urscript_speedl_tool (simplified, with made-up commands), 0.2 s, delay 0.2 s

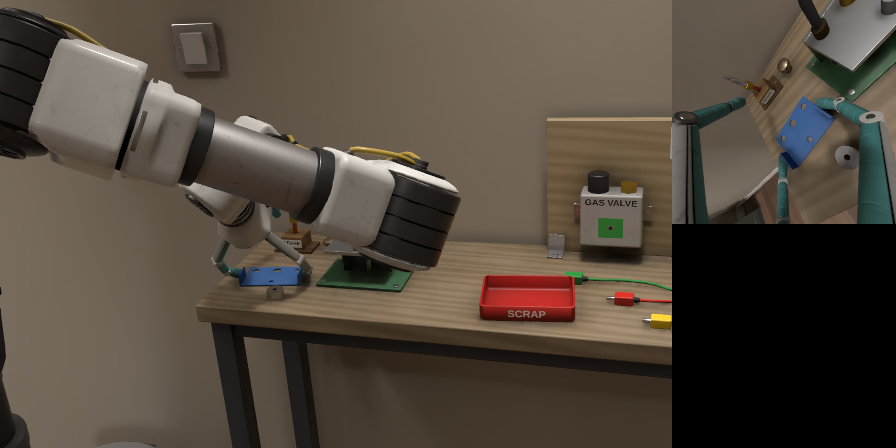R -160 560 1300, 13 68 72, -12 73 -67, 118, tips 0 -71 199, 56 28 200, -55 30 200. Base. Camera 597, -4 37 93, 100 10 0

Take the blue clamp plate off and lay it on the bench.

speedl(in_tool([0.001, -0.055, -0.055, 0.00, 0.00, 0.00]), a=5)
rq_move(61)
set_thumb([0.000, -0.013, 0.000])
set_index([0.028, 0.021, 0.000])
set_middle([-0.029, 0.019, 0.000])
set_base([0.000, 0.000, 0.00])
